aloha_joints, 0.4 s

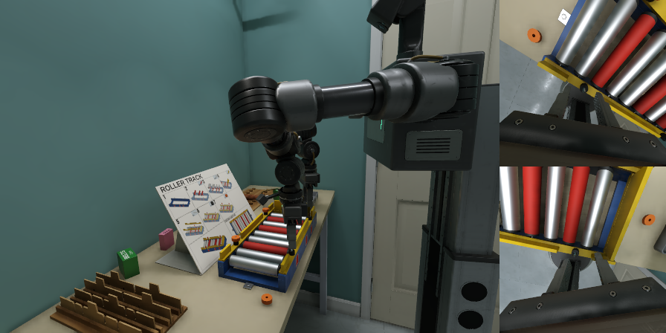R joints 92 12 -116 131 -69 -14 11, 341 -119 124, 0 0 -100, 27 -96 0, 44. L joints 88 24 -114 125 -70 -15 19, 385 173 102, 0 0 -100, 18 -98 0, 44. Torso joints 857. Base. Camera 327 861 452, 24 -95 -18, -97 -23 -5
[1.540, 0.415, -1.987, 2.175, -1.226, -0.264, 0.330, 0.40, 1.613, 0.208, -2.017, 2.293, -1.204, -0.252, 0.187, 0.40, 0.857, 0.000, 0.000, 0.000]

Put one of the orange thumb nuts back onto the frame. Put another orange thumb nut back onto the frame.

[1.622, 0.612, -1.986, 2.178, -1.226, -0.180, 0.644, 0.40, 1.649, 0.522, -2.050, 2.270, -1.184, -0.222, -0.669, 0.40, 0.856, 0.000, 0.000, 0.000]
